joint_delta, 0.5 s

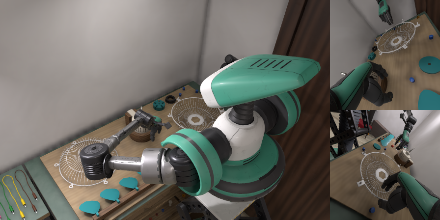R joints 38 58 -31 63 100 -92 -99, 446 -427 106, 1 1 -100, 1 100 1, 29, tips 15 25 124, 23 69 125, 6 69 125, -10 40 66, -21 39 60. L joints 74 41 -96 108 62 -42 16, 425 5 105, -1 1 -100, -52 85 1, 44, tips 15 -17 124, 24 -76 125, 6 -76 125, -10 -40 66, -21 -39 59. Torso joints 350. Base. Camera -349 637 1159, 56 -49 -67, -64 -77 4

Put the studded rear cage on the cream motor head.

R501500499500499501501501t500500500i500500500m500500500r500500500l501500500 L510296532303706474208499t500500500i500500500m500501500r500499500l500500499 B500500500
